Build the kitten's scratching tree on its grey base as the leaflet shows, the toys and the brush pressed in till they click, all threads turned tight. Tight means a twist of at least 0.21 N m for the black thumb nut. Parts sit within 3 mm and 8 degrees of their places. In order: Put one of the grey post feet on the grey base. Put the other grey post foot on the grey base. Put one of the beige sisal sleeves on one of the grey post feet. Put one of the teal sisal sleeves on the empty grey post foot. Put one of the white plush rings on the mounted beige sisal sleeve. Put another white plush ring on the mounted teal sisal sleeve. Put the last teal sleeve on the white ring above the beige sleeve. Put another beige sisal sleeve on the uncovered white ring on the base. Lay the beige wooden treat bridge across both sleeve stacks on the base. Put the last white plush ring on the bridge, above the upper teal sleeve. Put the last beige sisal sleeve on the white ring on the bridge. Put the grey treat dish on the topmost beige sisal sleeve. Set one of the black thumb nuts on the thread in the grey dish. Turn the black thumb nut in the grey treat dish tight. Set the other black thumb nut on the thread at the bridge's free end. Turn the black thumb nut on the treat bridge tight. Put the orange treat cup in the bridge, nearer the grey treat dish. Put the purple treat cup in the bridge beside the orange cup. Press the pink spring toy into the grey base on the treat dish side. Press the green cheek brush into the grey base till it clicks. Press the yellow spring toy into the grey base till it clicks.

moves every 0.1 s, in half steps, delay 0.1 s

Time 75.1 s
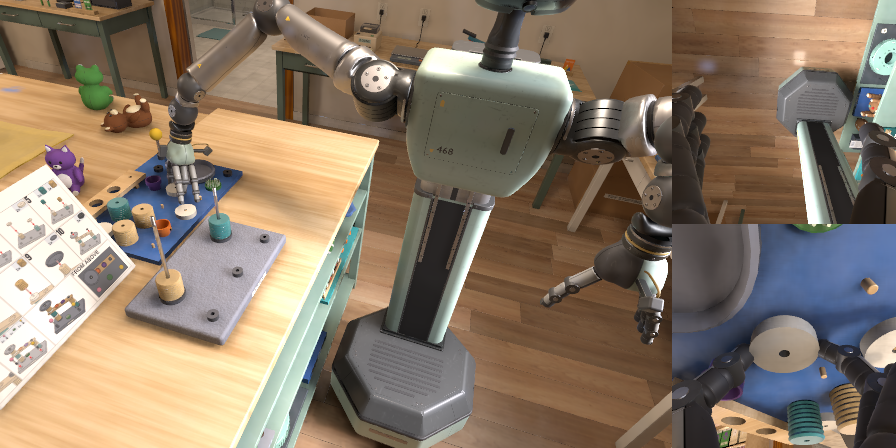C539 R394682512480597483563500423050t500466644i523594636m500534646r477592637e468565537 L621632364500600501405500531126t500576645i523426647m500426647r477426647e689543388

R508442453500504500500t500509499i500495503m500487498r500493504e510478502
R508438432500510500500
R509438420500516500500r500494503
R509438416500520498500
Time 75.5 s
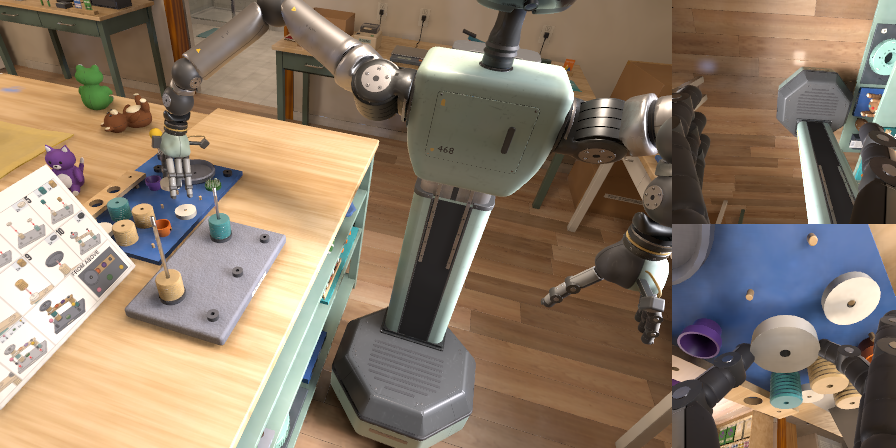C539 R395670501479596484559500420050t500467645i523584643m500534646r477585642e470560537 L621633364500600501405500531126t500576645i523426647m500426647r477426647e689543388

R508438414500520500500r500495502
R510442414500522500500r500496502
R510444414498522500500
R508444414498524500500
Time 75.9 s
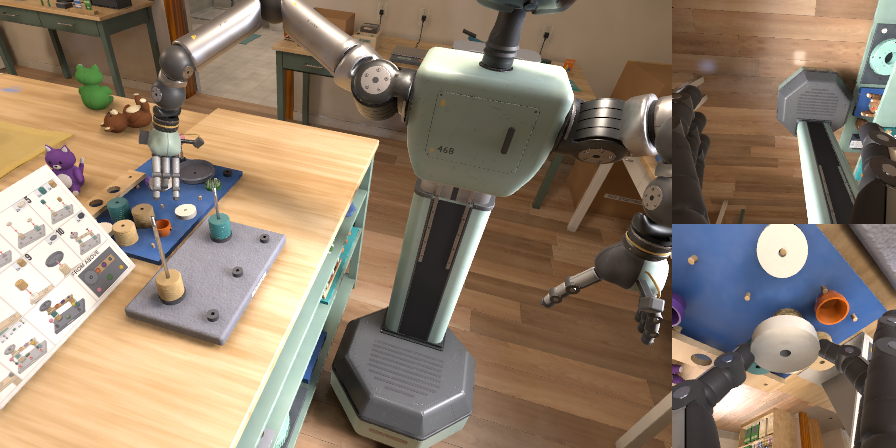C539 R396657482477596488546500411050t500467645i523584643m500534646r477579644e468557533 L621633364500600501405500531126t500576645i523426647m500426647r477426647e689543388

R508444414500524500500
R510446412500524498500
R510446412500524498500e463510443
R512446415500524500500e471488433
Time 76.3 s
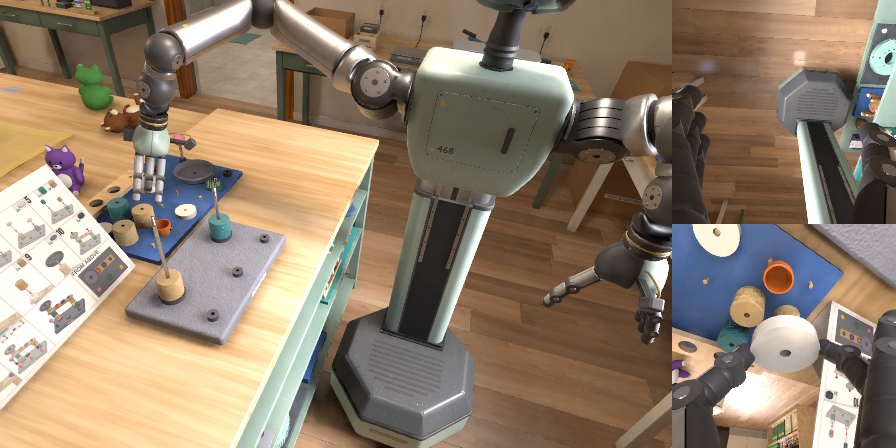C539 R398646463475597492529500404050t500467645i523584643m500534646r477578645e462559525 L621633364500600501405500531126t500576645i523426647m500426647r477426647e689543388

R512448415500522500500e477478426
R514448413500518500500e477484424
R516448413500518500500e482482423
R518448416498516500500e500450414
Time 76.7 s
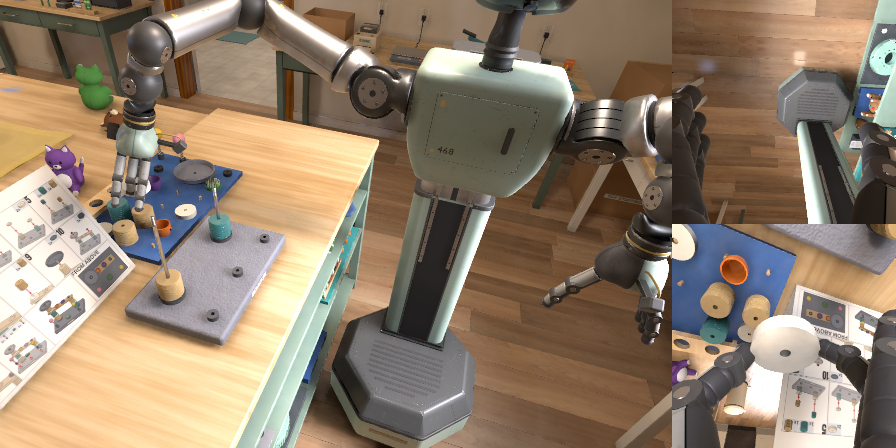C539 R400635444474597497513500401050t500467645i523584643m500534646r477578645e456556510 L621633364500600501405500531126t500576645i523426647m500426647r477426647e689543388

R522450413498510500500e522422406
R530450408500504502500e528430408
R537454410e522454417
R540460414498500500500
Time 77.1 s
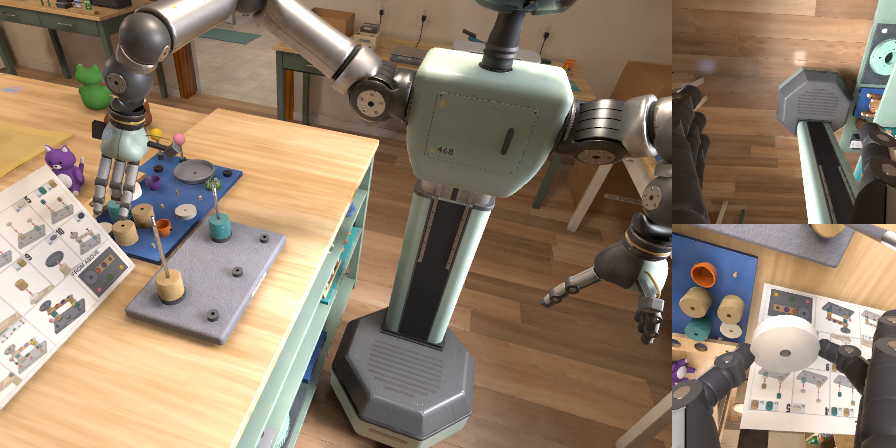C539 R404625424474596499506501400050t500467645i523584643m500534646r477578645e459543491 L621633364500600501405500531126t500576645i523426647m500426647r477426647e689543388

R534480434
R526498452
R516504475
hold
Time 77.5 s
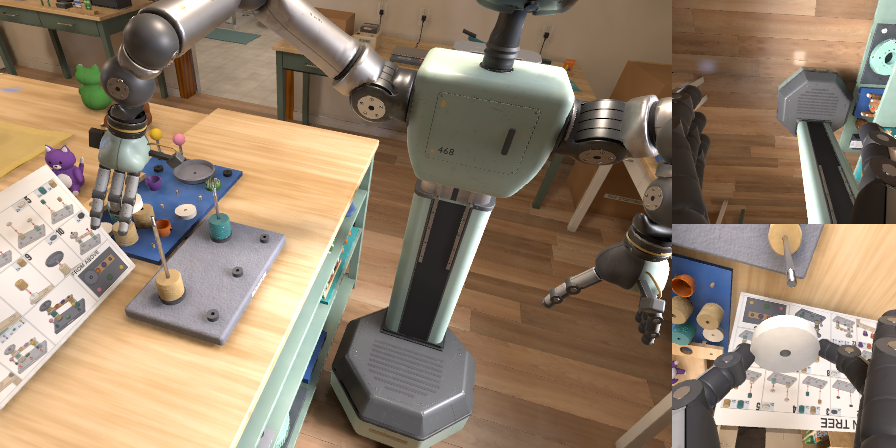C539 R411622410474597499506500400050t500467645i523584643m500534646r477578645e462539479 L621633364500600501405500531126t500576645i523426647m500426647r477426647e689543388

R504496501
hold
hold
hold
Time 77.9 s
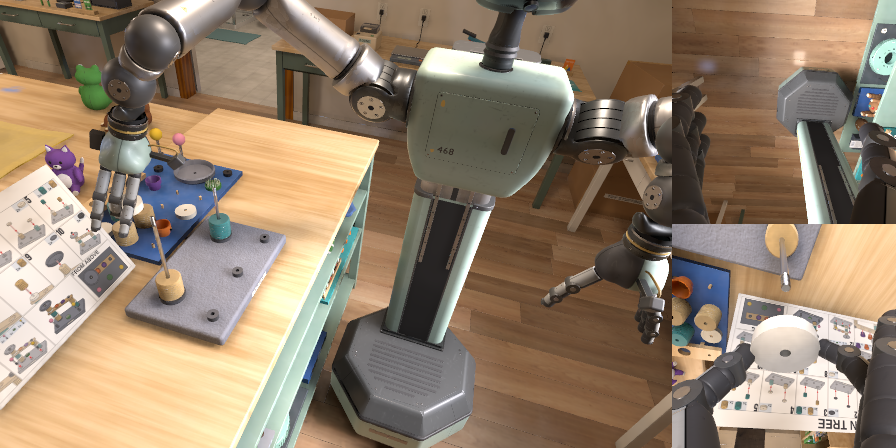C539 R411622410474597498506500400050t500467645i523584643m500534646r477578645e462538478 L621633364500600501405500531126t500576645i523426647m500426647r477426647e689543388

hold
R502496502
hold
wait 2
R524500503
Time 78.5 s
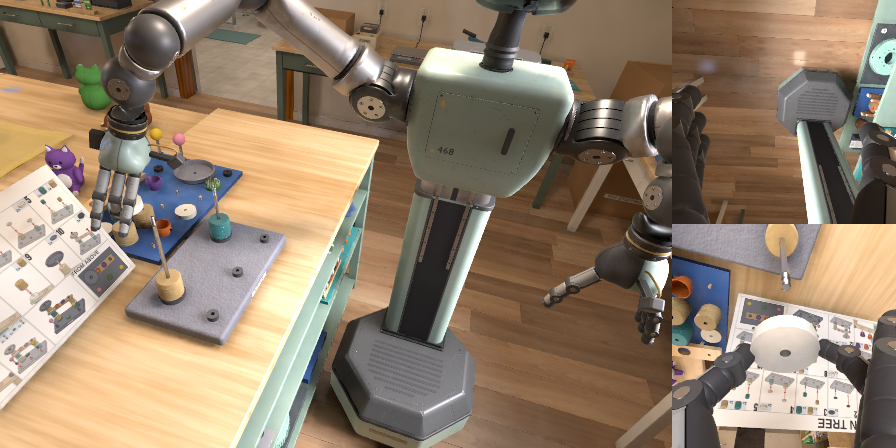C539 R411622410474597498506500400050t500467645i523584643m500534646r477578645e462538478 L621633364500600501405500531126t500576645i523426647m500426647r477426647e689543388

R547502502
R553506501500500502500
R547510502
R531514500
